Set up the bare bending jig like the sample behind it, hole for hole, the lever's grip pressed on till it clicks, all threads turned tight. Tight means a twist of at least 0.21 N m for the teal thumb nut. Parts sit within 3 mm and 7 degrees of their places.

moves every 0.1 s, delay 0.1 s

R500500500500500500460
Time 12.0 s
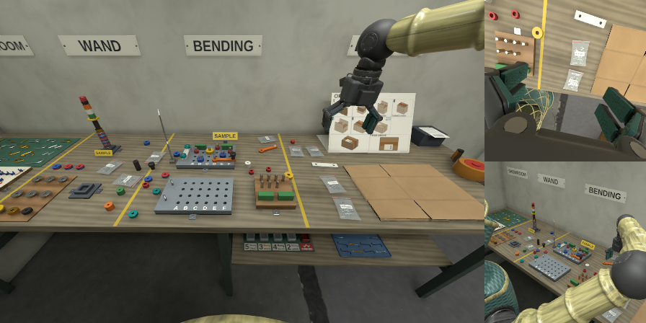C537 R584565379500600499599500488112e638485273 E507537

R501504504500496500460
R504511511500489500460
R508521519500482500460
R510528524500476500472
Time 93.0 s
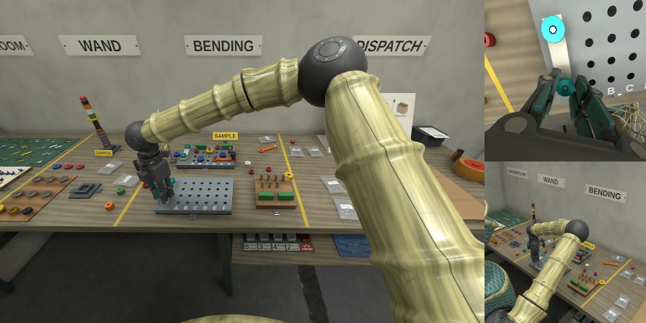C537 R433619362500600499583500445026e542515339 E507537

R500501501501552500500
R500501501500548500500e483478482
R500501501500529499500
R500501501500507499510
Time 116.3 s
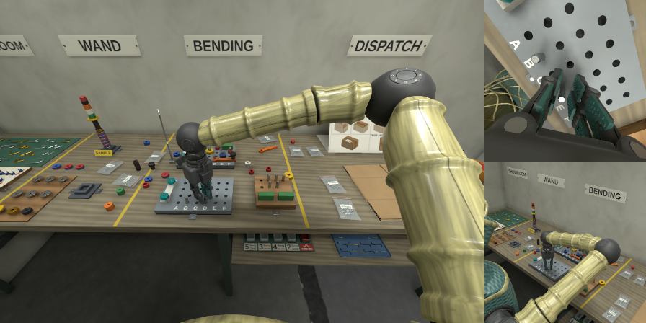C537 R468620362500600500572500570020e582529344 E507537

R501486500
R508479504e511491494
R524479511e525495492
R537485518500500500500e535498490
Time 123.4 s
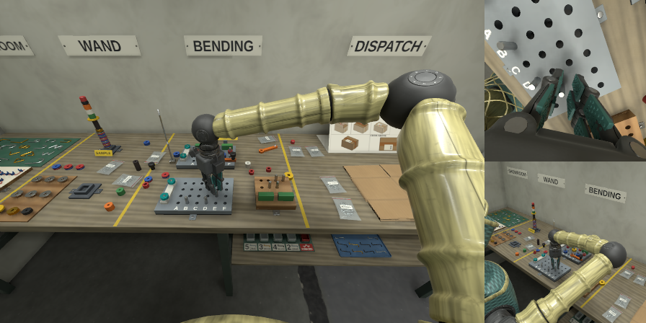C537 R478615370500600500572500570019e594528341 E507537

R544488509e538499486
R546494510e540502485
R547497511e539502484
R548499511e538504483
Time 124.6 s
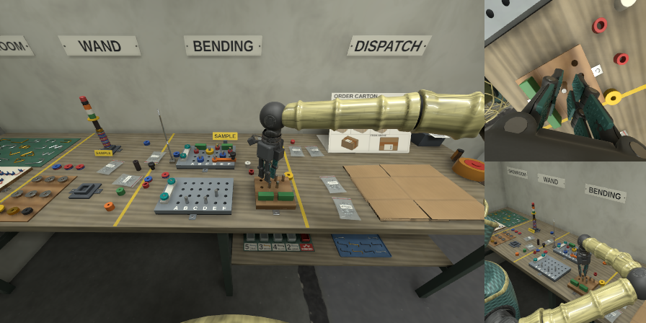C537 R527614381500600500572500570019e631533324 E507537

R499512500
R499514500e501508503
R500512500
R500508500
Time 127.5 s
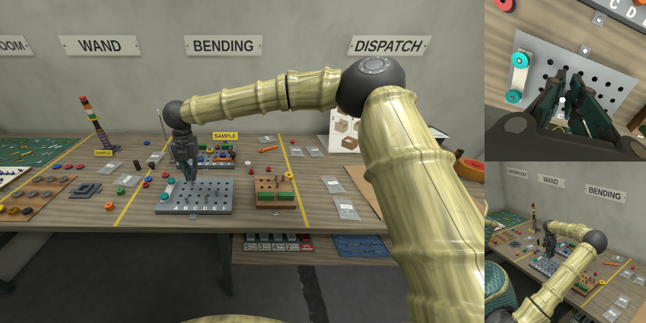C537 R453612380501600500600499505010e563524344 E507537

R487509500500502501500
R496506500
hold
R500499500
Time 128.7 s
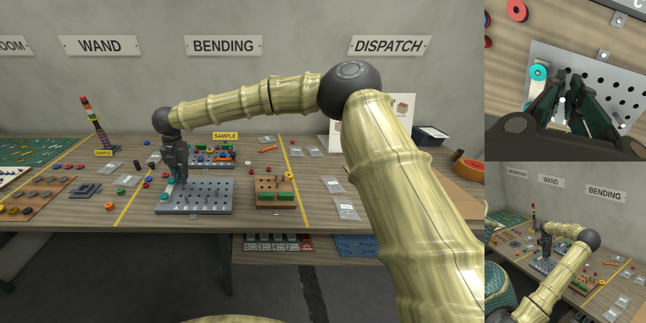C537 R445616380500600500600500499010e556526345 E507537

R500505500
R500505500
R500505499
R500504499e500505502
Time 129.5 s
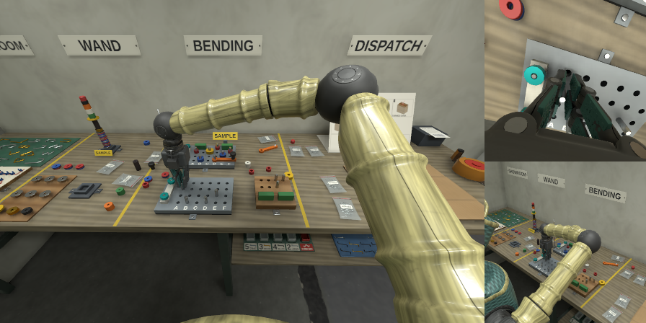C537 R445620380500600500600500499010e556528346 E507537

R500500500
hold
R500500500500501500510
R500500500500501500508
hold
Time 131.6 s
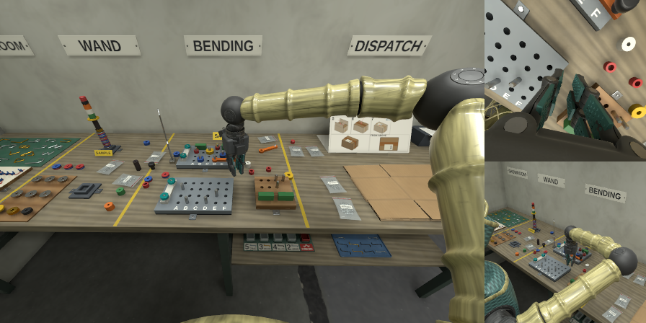C537 R503610387499600500588501547018e612528334 E507537

R550501506500487499500e538509483
R549502506500488499500e536509482
R545503505500489499500e531509484
R537505505500490499500e525508487
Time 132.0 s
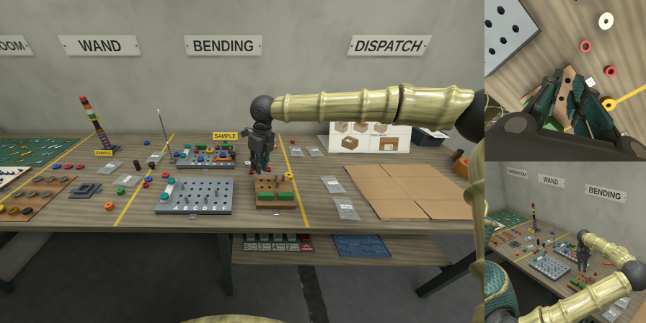C537 R522610389499600500579500562018e624531328 E507537

R525507503500494499500e516508492
R515508502500497499500e510506495
R507507501500499500500
R501508500
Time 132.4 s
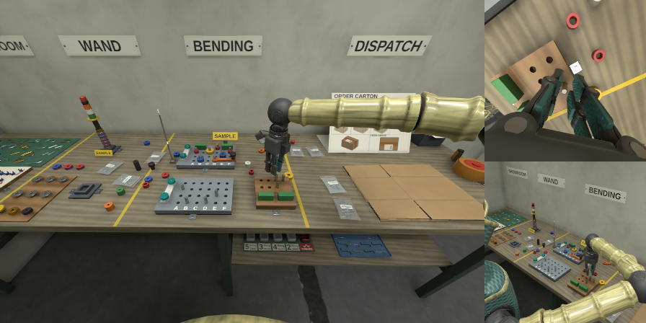C537 R535613391500600500572500570019e633535324 E507537

R499511500
R499514500
R499513500
R499509500
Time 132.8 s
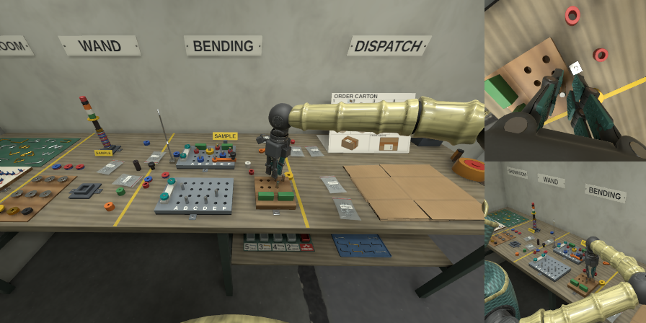C537 R535618391500600500572500570019e633537324 E507537

hold
hold
R500500500500500500481
R500500500
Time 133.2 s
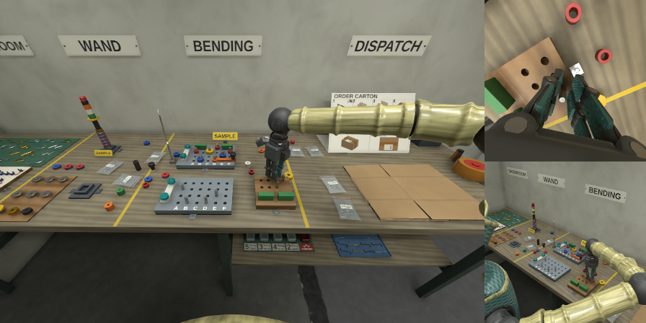C537 R535620391500600500572500570018e633538325 E507537

hold
hold
hold
hold
R499488499e501497498
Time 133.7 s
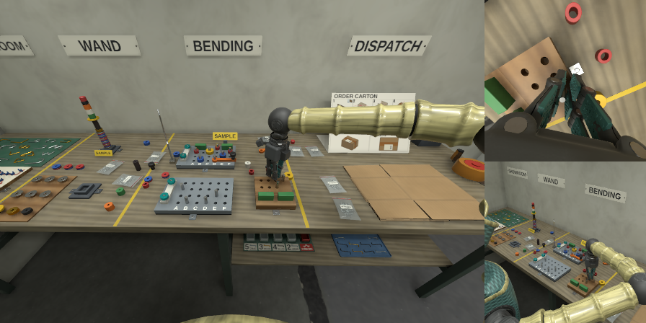C537 R535621391500600500572500570010e633538325 E507537

R496477499e498492498
R481476496e487489505
R463482494e475488513
R452490493e467490518
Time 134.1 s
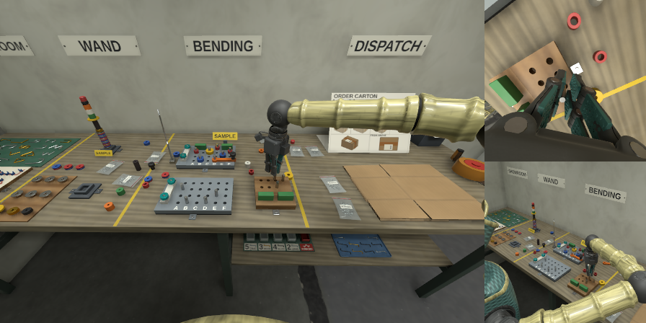C537 R529612390499600500572500570010e627533327 E507537

R449495492e464492519
R449498491e462494519
R449498491e462495518
R448500491e461497517
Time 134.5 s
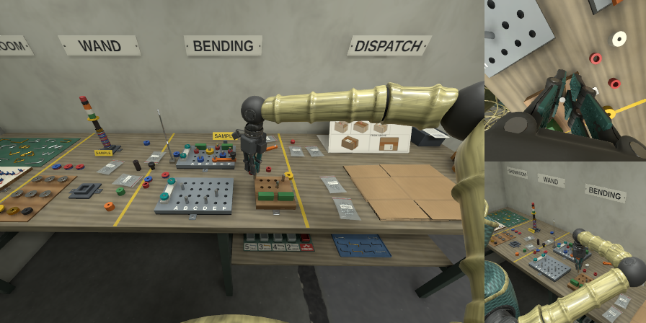C537 R510610387500600500572500570010e615531333 E507537

R448500492e460497516
R449500492e459498515
R449500491e458498513
R450501491e458500512
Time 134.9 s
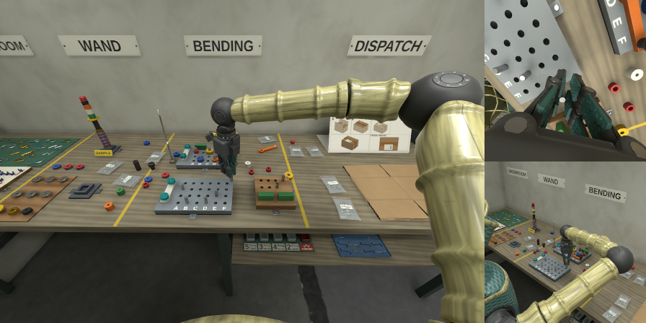C537 R484610383500600500572500570010e592529342 E507537

R452502492e459500510
R458504493e463501508
R466505494e469504507
R478507497
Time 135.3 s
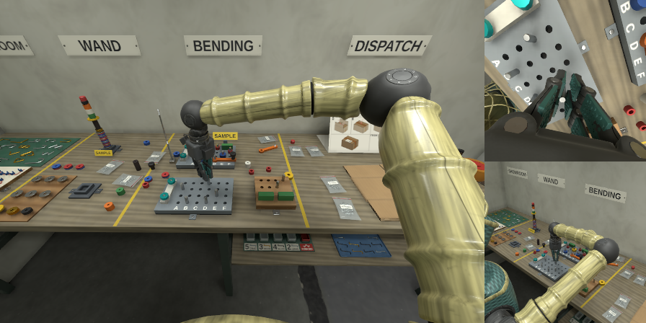C537 R464611379500600500572500570010e575529346 E507537

R489509498
R496506499
hold
hold
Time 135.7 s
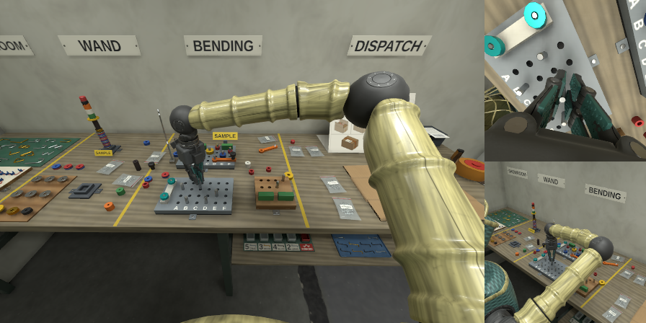C537 R459614379500600500572500570010e573531347 E507537

hold
R500502500
R499503500
R499504500
R500505500
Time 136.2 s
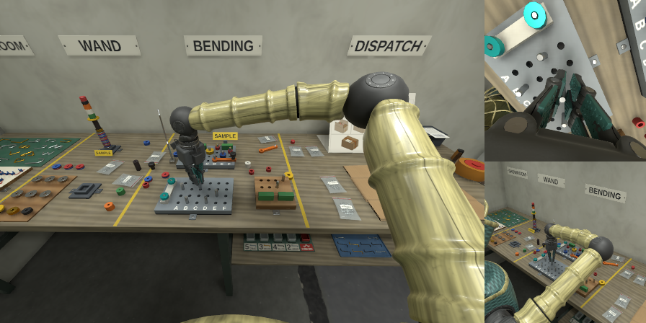C537 R459615379500600500572500570010e572531347 E507537

R500505500
R500504500
R500505500
R500505500
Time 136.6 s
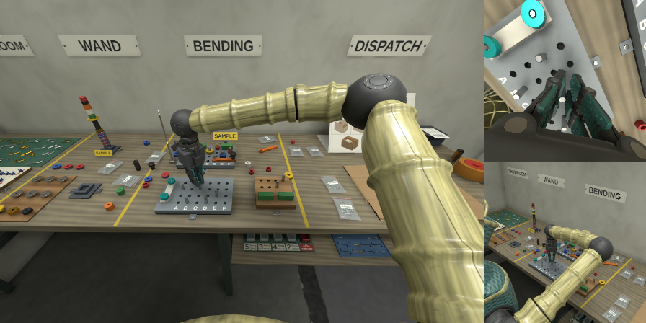C537 R459618379500600500572500570010e572532347 E507537

R500504500
R500504500
R500504500
R500504500e501506502
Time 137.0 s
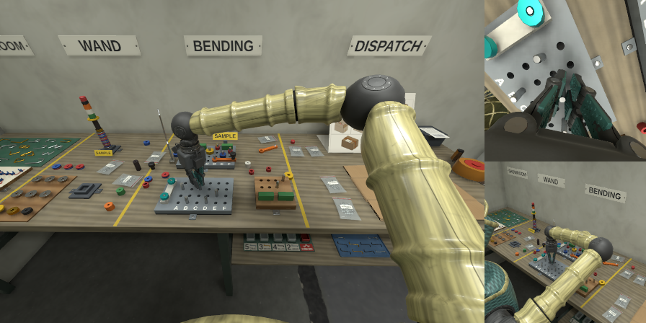C537 R459620379500600500572500570010e572533347 E507537

Re501505502
hold
hold
hold
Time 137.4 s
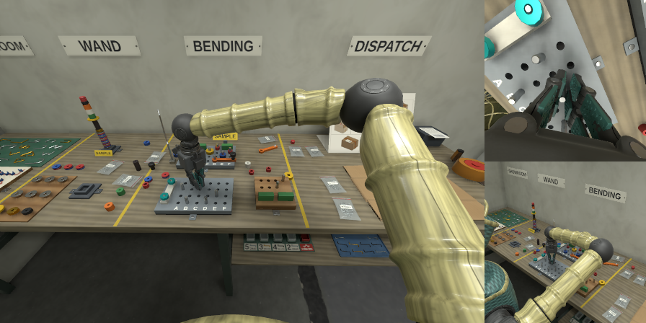C537 R459621379500600500572500570010e572534348 E507537

R500501500500500500510
R500501500500500500508
hold
hold
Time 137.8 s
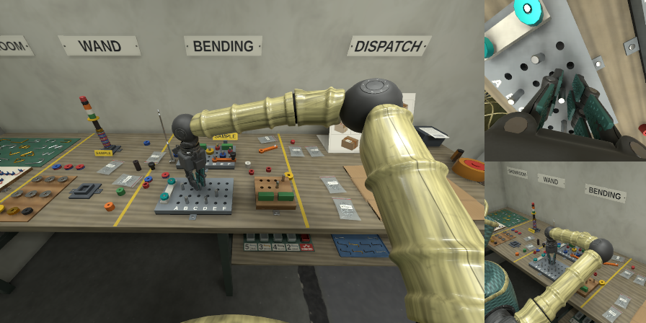C537 R459621379500600500572500570018e572534348 E507537

R500493500
R501483500
R512478500
R528478500e528490492
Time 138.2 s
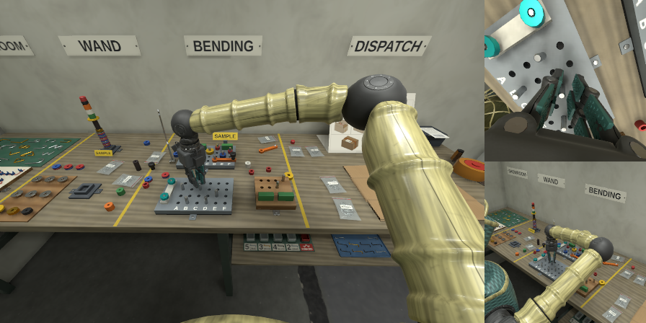C537 R460616379500600500572500570018e573532347 E507537

R541484501e538495491
R548491502e544495488
R550495502e545498487
R549497501e544499486
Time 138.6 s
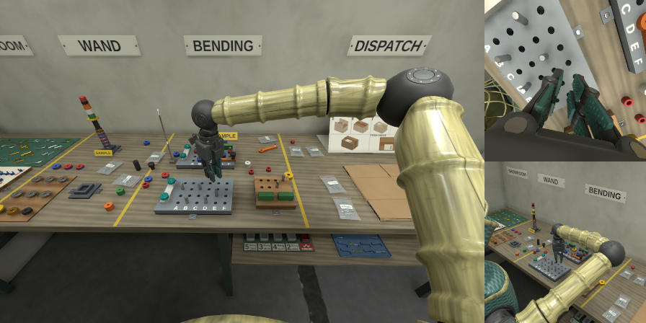C537 R479610379499600501572500570018e588528342 E507537

R550500502e543501485
R550500502e542503484
R550500501e541504483
R550500501e540503481
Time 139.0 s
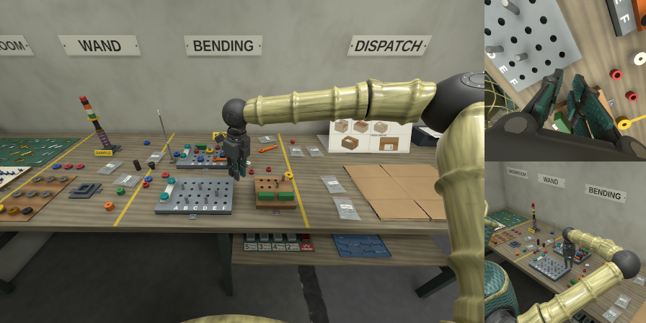C537 R501610380499600500572500570018e608529336 E507537

R550500502e539504480
R548501502e537505479
R545502502e533506480
R539504501e527506483
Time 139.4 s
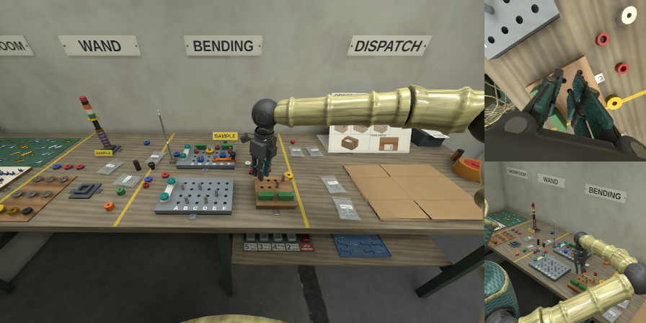C537 R523610381499600500572500570019e626531327 E507537

R529505501e520505487
R519507501e513505492
R510508500e506505497
R503508500
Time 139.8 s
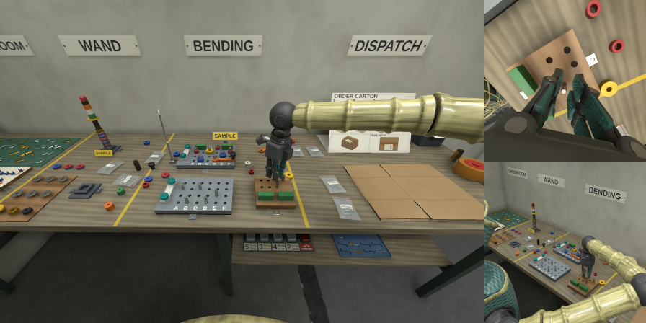C537 R534613381499600500572500570018e636533320 E507537

R500510500
R499513500
R500514500
R500510500
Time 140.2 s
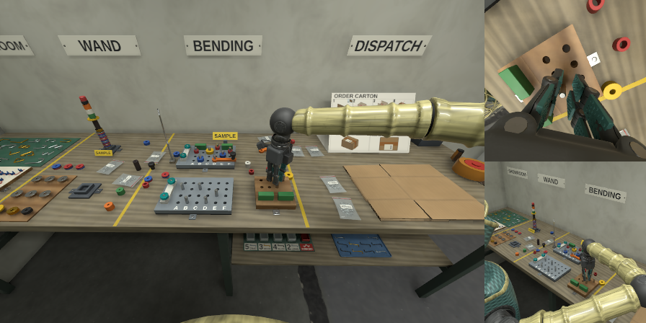C537 R535619381500600500572500570018e636536321 E507537

R500505500
R499502500
hold
hold
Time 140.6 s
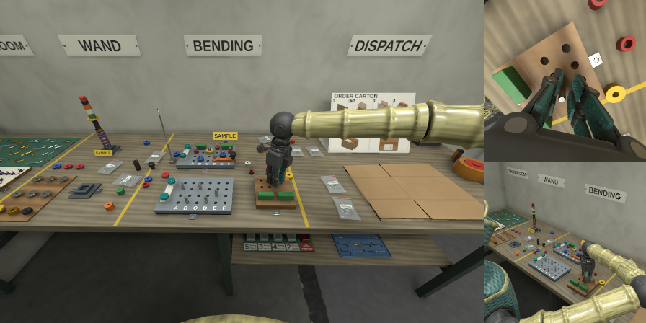C537 R535620381500600500572500570018e636536321 E507537

R500499500500500500481
hold
hold
hold
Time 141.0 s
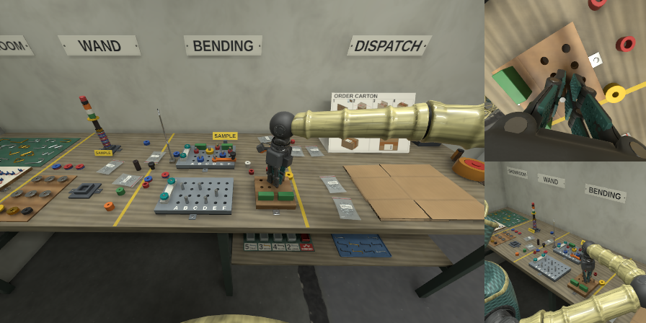C537 R535620381500600500572500570011e636536321 E507537

hold
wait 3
R499489499e501499499
R496478499e499493498
R482477499e487488505
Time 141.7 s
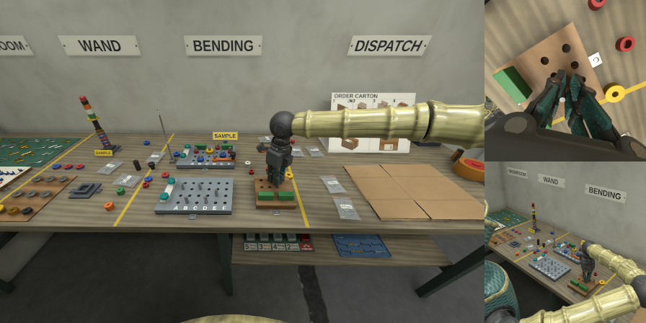C537 R535619381500600500572500570010e636536321 E507537

R465482498e475488514
R455490498e467490520
R451495497e462492522
R451498497e462495521
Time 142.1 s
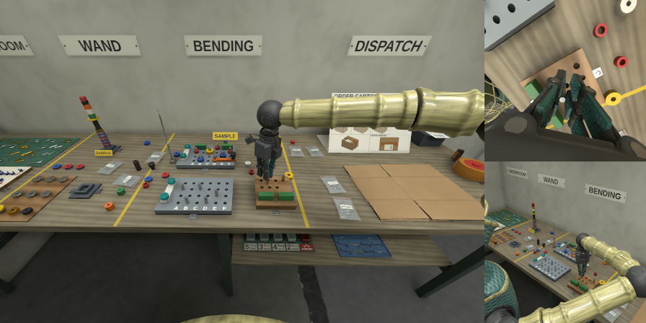C537 R522611380500600500572500570010e627531326 E507537

R450499497e461496520
R451501498e461497519
R453502497e461499518
R459504498e466501515
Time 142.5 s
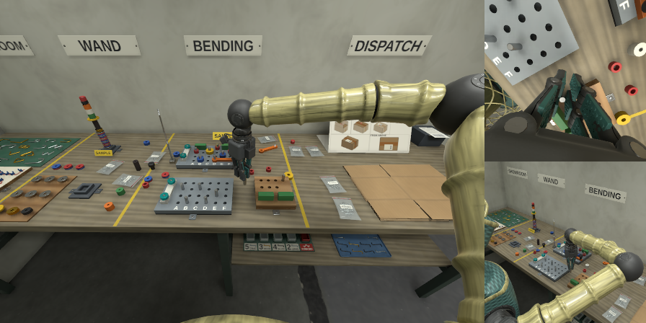C537 R497611379500600500572500570010e605529337 E507537

R467506498e472502511
R480507499e482503507
R490508499e492503504
R497505499e497502502
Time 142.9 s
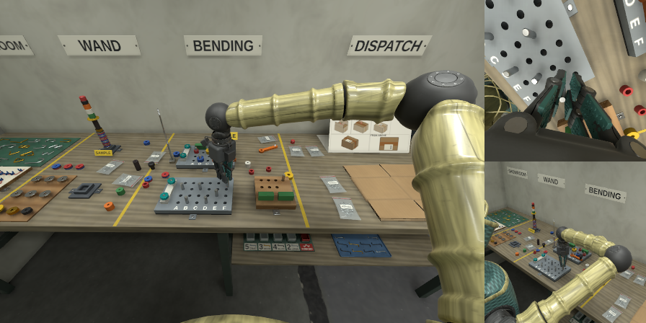C537 R485613379500600500572500570010e596530341 E507537

Re500502501
hold
hold
hold
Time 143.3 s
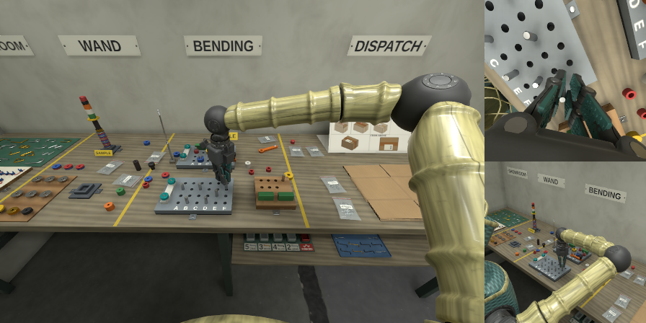C537 R485614378500600500572500570010e596530341 E507537

R500501500
R500503500
R500504500
R500504499
R500504499
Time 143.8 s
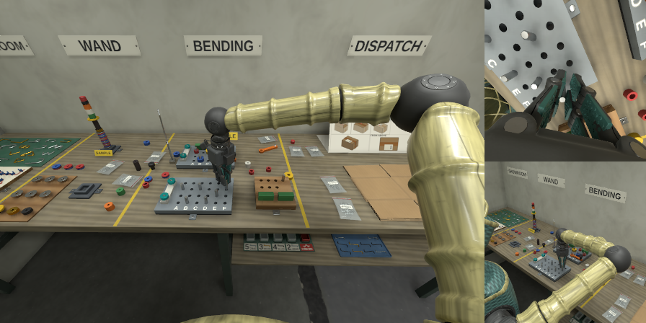C537 R485616378500600500572500570010e596531341 E507537

R500504500
R500505500
R500505500
R500505500
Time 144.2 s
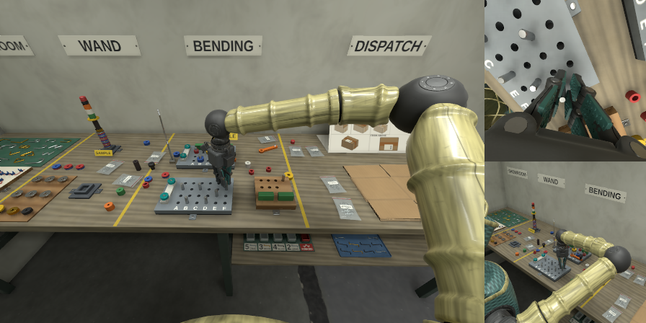C537 R485618378500600500572500570010e596531341 E507537

R500504500
R500504500
R500504500
hold
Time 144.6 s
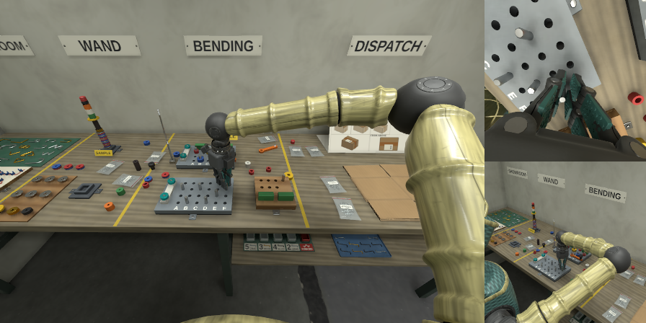C537 R485620378500600500572500570010e596532342 E507537

hold
R500500500
hold
R500500500500500500510
R500500500500500500508
hold
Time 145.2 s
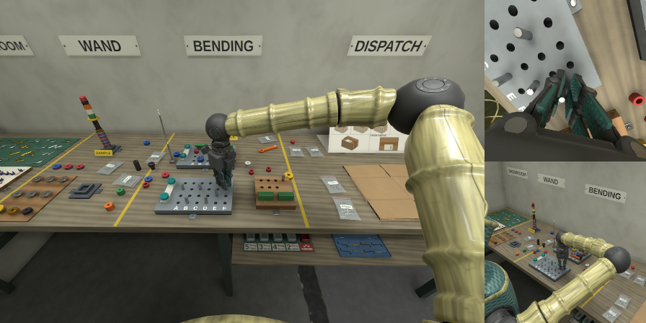C537 R485620378500600500572500570018e596532342 E507537

hold
R500498500
R501488500e502497498
R506478501e507493495
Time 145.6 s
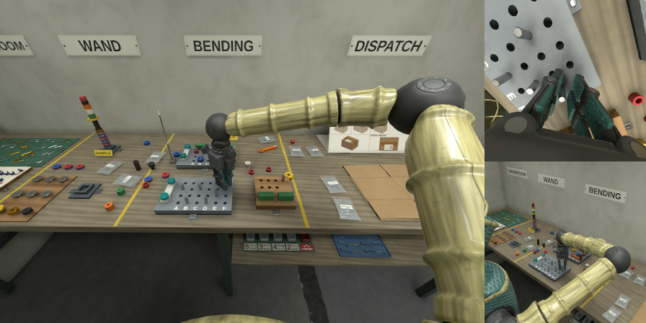C537 R485619378500600500572500570018e596532342 E507537

R523477504e520492490
R540482509e533495485
R549489511e539499483
R552494511e540502482
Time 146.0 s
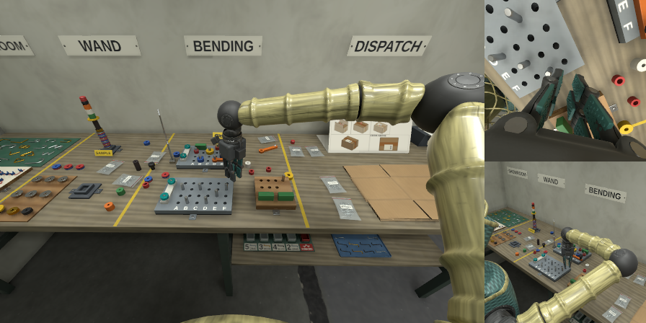C537 R500610382499600500572500570019e609529336 E507537

R552497511e539503481
R552500512500500499500e536506482
R552501512e536508481
R551502511e533508481
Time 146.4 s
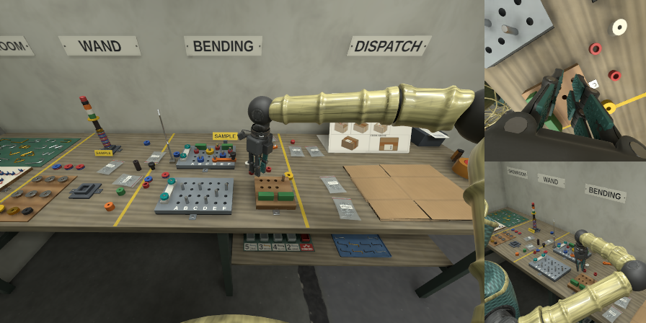C537 R520610386500600500572500570019e622531329 E507537

R546503510e529507482
R538504509e523506485
R526507506e515506491
R517508504
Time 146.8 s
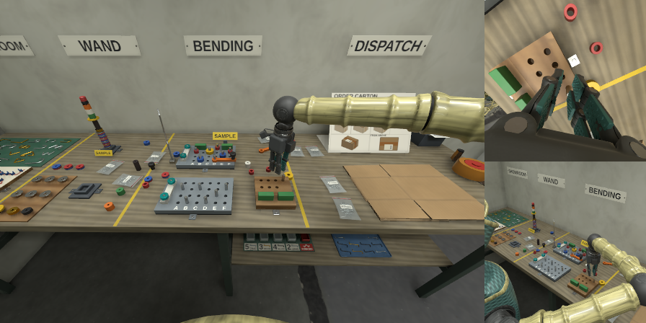C537 R539611390499600500572500570019e635534321 E507537

R507508502
R501508500
R499511500
R500514500
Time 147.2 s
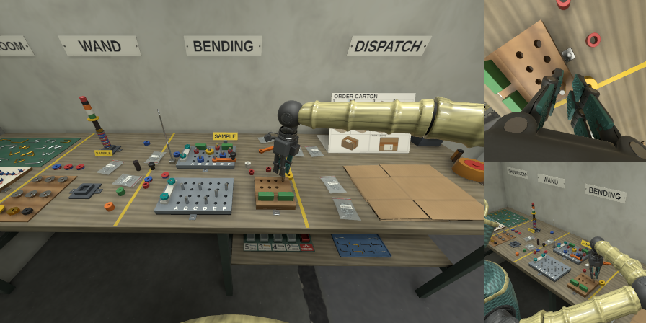C537 R542616391500600500572500570019e638537320 E507537

R500512500
R500508500e501508502
Re501505501
hold
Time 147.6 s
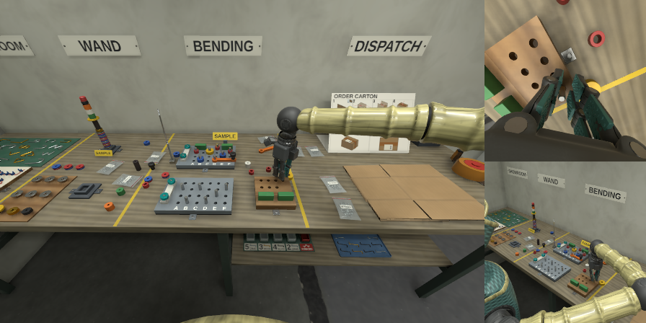C537 R543620391500600500572500570019e638539321 E507537

hold
R499500499500500500481
hold
hold
